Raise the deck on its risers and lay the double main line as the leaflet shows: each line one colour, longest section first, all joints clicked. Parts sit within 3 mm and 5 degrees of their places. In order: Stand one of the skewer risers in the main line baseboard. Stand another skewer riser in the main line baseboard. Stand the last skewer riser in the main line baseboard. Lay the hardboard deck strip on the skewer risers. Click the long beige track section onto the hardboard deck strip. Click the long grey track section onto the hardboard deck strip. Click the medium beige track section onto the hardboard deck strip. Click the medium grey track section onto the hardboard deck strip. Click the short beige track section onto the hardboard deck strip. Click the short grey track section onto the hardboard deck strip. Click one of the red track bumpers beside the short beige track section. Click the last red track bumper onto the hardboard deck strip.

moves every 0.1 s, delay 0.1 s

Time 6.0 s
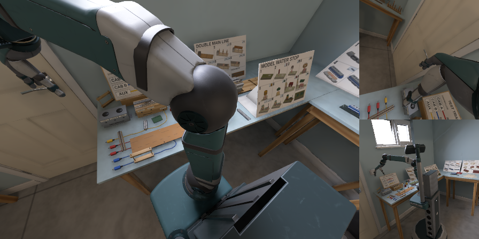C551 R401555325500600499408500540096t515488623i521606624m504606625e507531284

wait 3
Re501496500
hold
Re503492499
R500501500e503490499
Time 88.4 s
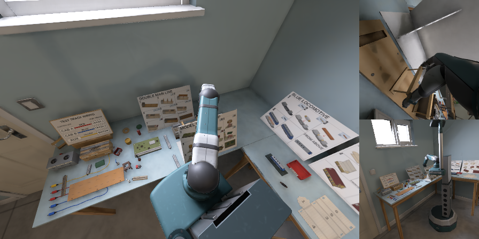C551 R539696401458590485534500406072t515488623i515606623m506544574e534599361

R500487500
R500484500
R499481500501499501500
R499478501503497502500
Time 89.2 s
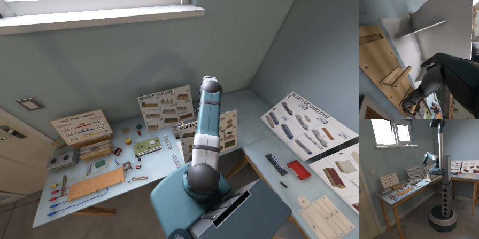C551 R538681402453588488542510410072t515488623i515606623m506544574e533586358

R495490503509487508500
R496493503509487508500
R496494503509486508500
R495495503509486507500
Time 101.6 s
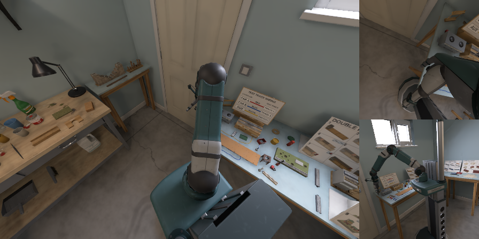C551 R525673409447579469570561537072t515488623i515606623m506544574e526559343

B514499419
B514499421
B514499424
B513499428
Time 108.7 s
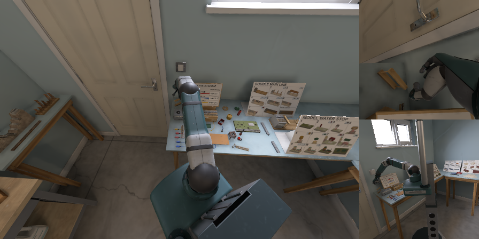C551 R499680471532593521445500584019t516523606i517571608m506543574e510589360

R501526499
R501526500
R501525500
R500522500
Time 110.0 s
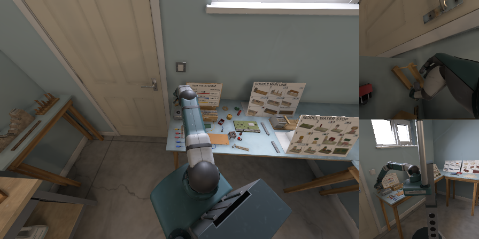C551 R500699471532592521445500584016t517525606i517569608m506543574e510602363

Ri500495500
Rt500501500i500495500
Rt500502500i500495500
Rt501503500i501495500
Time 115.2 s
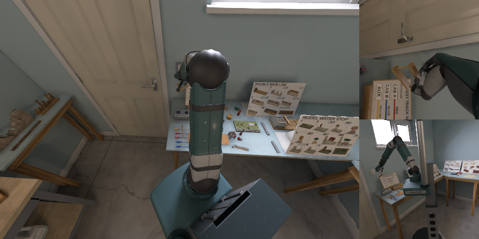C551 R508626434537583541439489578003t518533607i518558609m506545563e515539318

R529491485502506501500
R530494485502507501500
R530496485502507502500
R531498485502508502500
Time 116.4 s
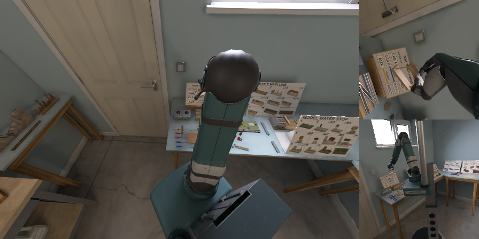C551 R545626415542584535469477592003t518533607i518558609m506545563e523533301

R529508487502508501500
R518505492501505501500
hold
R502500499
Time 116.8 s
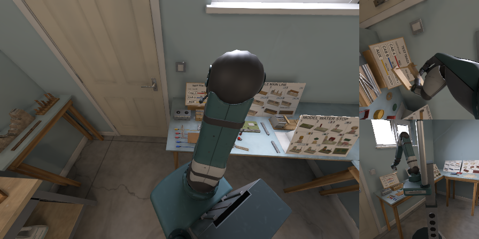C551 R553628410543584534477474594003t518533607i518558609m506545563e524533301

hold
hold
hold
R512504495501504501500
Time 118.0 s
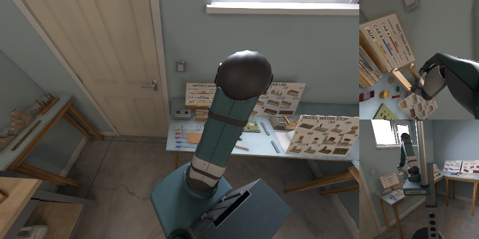C551 R576638399546585527501469595003t517533606i518558609m506545563e531535304

R528514486501508502500
R528514486501508501500
R528514486501508501500
R528514486500508501500
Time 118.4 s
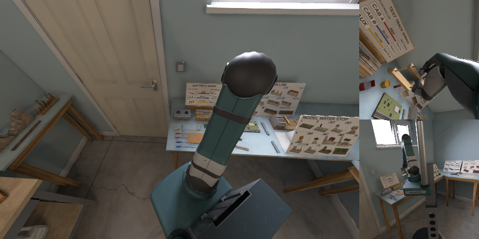C551 R586644394546585524511468594003t517533606i518558609m506545563e534536307

R528514487500508502500
R528515486500508502500
R528515486500508501500t501502498
R528514486500507501500
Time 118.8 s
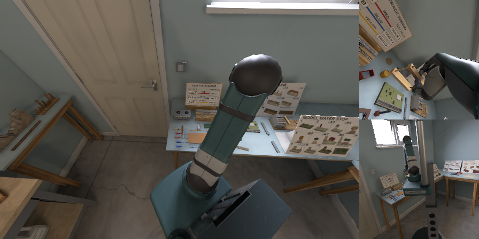C551 R597650388546587519522468592003t517533606i518558609m506545563e540539310

R528514486500507501500
R527514486500507501500
R527514486500507502500
R528514485499507502500
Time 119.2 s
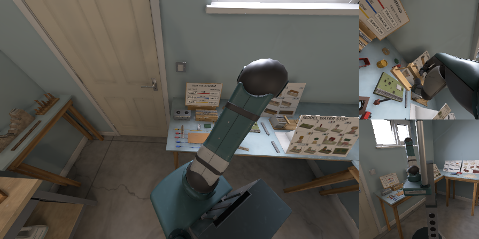C551 R608656382546588514532468589003t518533606i518558609m506545563e547542313

R528513485499507502500
R527514485499507502500
R527514486498506502500
R528513485498506502500
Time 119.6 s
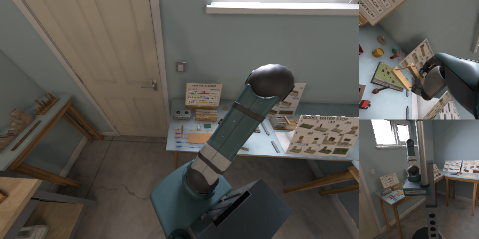C551 R620662376544589509542471586003t518533606i518558609m506545563e554546314

R528513485498506502500
R528513485497505502500
R528513486497505502500
R528513486496505502500
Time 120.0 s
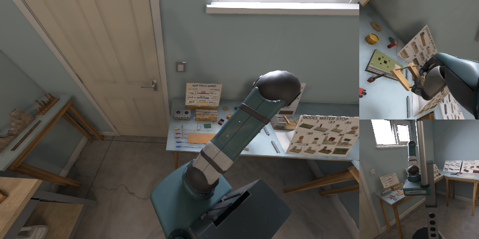C551 R631668370542591502550476583003t518533606i518558609m506545563e561550314

R528513486496504502500
R528512486495503502500
R527513487494502503500
R526516489492501503500
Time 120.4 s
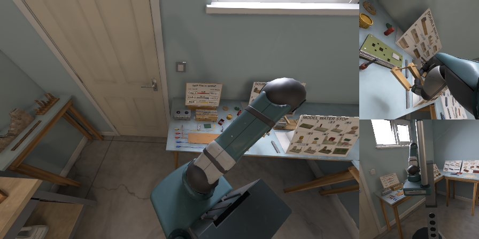C551 R643674364538592493555483582003t518533606i518558609m506545563e568555314

R525519491491499503500
R520521494492497503500
R513522497493497502500
R506520499496498501500
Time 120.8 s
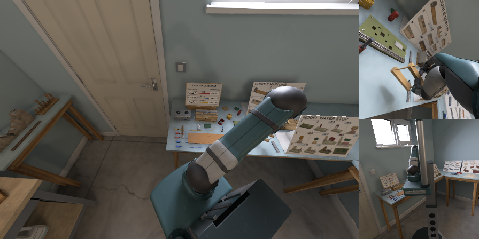C551 R652683360534593483554496584003t518533606i518558609m506545563e575562315

R502515500498499500500
R500508500
hold
R499500500500500500500
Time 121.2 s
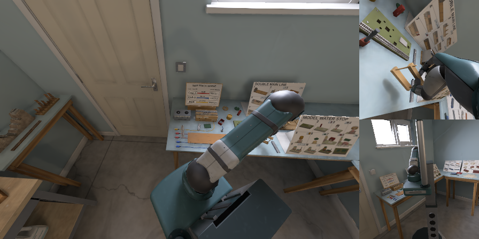C551 R653688360534592481553498585003t518533606i518558609m506545563e579567316

hold
R500501501
R499505500501500499500
R498510499503501498500
R498514499503501497500
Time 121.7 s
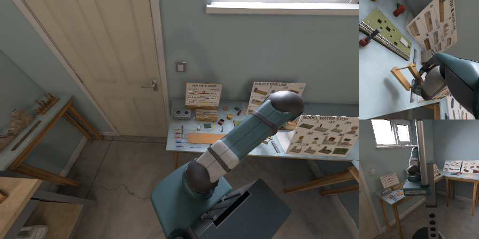C551 R653690360535592482553496585003t518533606i518558609m506545563e580569317

R498514499503501498500
R498514500502501499500
R499513500
R500510500
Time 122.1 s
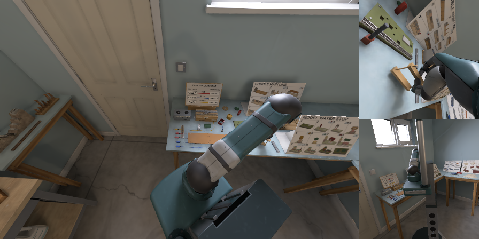C551 R652695360536592485554493584003t518533606i518558609m506545563e581572318

R500506500
hold
hold
R500500500
hold
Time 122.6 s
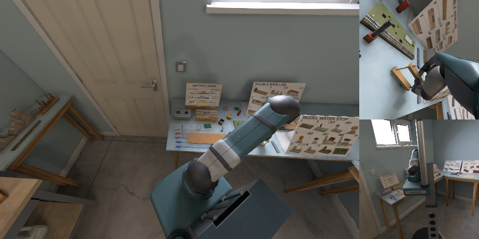C551 R652698360536592485554493584003t518533606i518558609m506545563e582574318

Rt500501499i501495497
Rt500501500i500498499
Rt500499500i500501500
Rt500496501i500503500
Rt500494501i500505500
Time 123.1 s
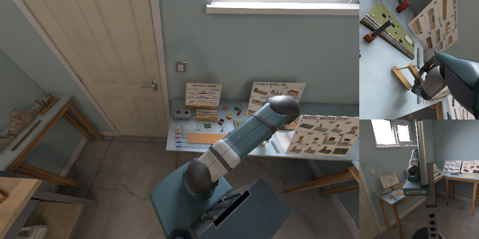C551 R652698360536592485554493584004t518532607i518559609m506545563e582574318

Rt499487500i498516499m500499505
Rt499491500i498513499m500500506
Ri499508499m500500506
Rt500500499m500500506
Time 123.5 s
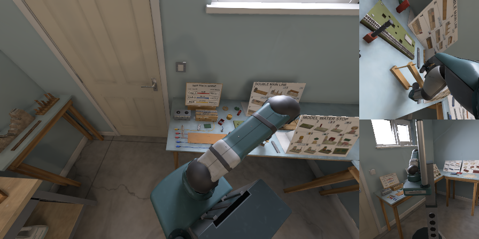C551 R652698360536592485554493584023t517521607i517573608m506544569e582574318

Rm500499505
Ri500499500
hold
Rm500500501
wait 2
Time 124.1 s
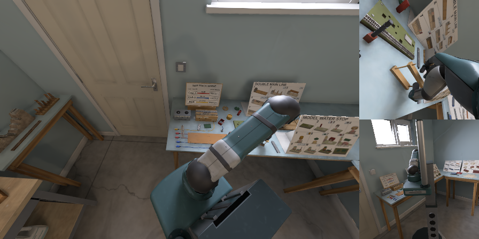C551 R652698360536592485554493584021t517521606i517572608m506543574e582574318

R498497501t498491505i498511507
R497492501t499486514i499521517
R495488502500499500500t499476517i499528515
R494485502t501474511
R492481503500499500500i500511499
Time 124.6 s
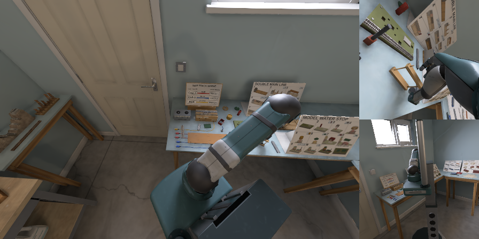C551 R651694361536592485553493584053t516502623i515599625m506543574e580570318

R492477503500499500500t499490499i500504499
R494476502500499500500
R497475501
R497469502501499499500
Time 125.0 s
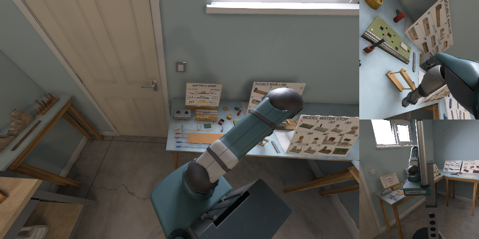C551 R648686362537592486552493585071t516488623i515606624m506543574e576565316

R495462503501499498500
R492455505502498497500
R488452508503498496500
R483452511505497495500
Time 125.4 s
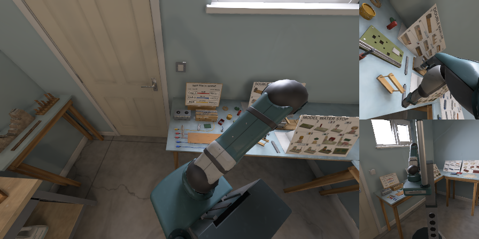C551 R645667364541591489550488586071t515488623i515606624m506543574e565551311

R478454513505496494500
R473458516506495493500
R469462517507494493500
R465467519507493493500
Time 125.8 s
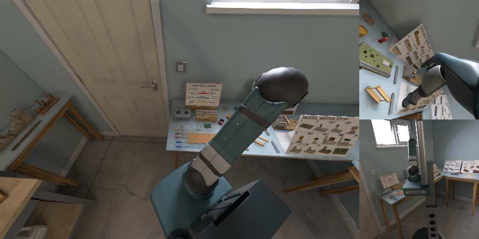C551 R637650369548588497544479587071t515488623i515606624m506543574e555544307

R461470519507493493500
R458474519507492494500
R456477519507492495500
R454481518507491496500
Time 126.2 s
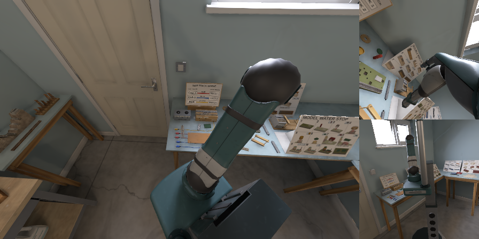C551 R620636378557581513530464588071t515488623i515606624m506543574e541536302

R452484517506491496500
R451486515505490498500
R449488514505490499500
R449490511504490500500
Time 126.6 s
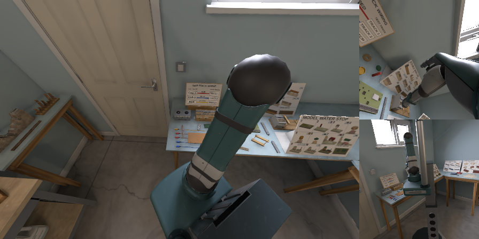C551 R602629385559577526518456588071t515488623i515606624m506543574e534534298

R448492509502490501500
R447493507500489502500
R447494505499489502500
R446495503497489503500
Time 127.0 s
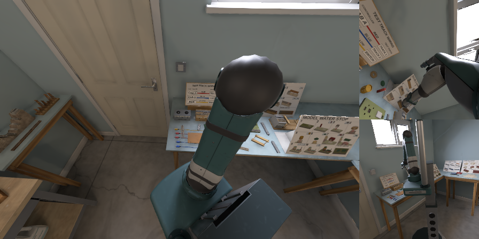C551 R581625389554576537505453588071t515488623i515606624m506543574e526531292

R446496501495489504500
R448497499493489505500
R451497497492490505500
R458498496491491504500
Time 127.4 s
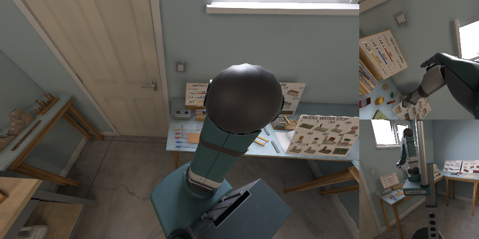C551 R559624389544580540493459591071t515488623i515606624m506543574e520530282

R465499495490492504500
R473499496491494503500
R480500497493496503500
R489500499496498502500
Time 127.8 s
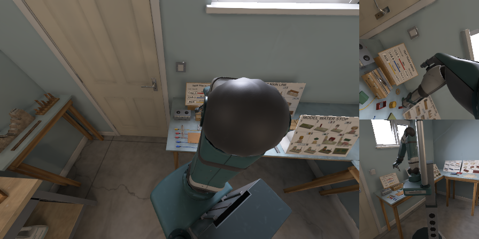C551 R543623387535588533484471594071t515488623i515606624m506543574e518530274

hold
hold
hold
hold
B500500505
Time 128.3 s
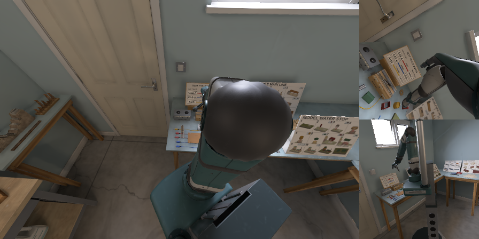C551 R541623386534589531483473595071t515488623i515606624m506543574e518530274

B500500513
B500500524
R499500500 B500500533
B500500542
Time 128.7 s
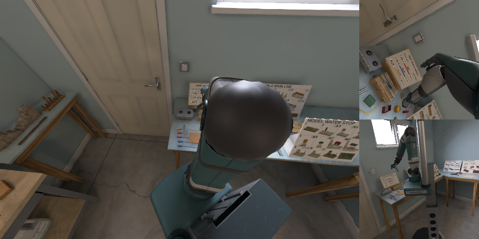C551 R541623387534589531483473595071t515488623i515606624m506543574e518530274

B500500551
B500500558
R499500500 B500500565
B500500570
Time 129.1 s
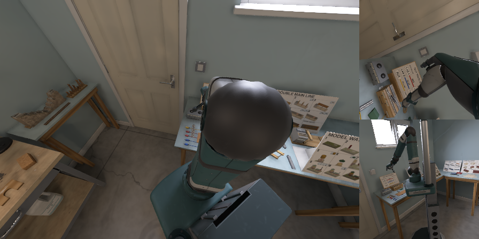C551 R541623387533589531483473595071t515488623i515606624m506543574e518530274

B500500575
B500500579
B500500582
B500500583
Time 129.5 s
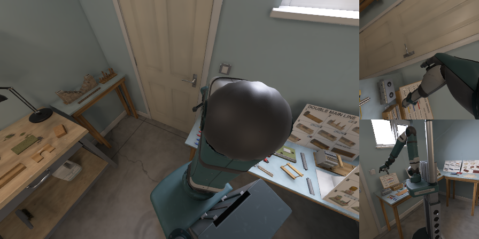C551 R541623387533589531483473595071t515488623i515606624m506543574e518530274

B500500582
B500500581
B500500580
B500500577
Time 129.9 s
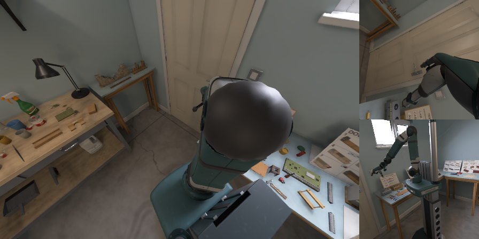C551 R541623387533589531483473595071t515488623i515606624m506543574e518530274

B500500572
B500500566
B500500559
B500500551
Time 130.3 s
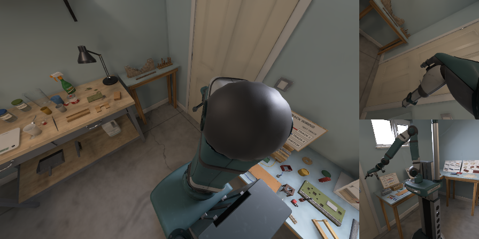C551 R541623387533589531483473595071t515488623i515606624m506543574e518530274

B500500543
R500500500 B500500535
B500500526
B500500516
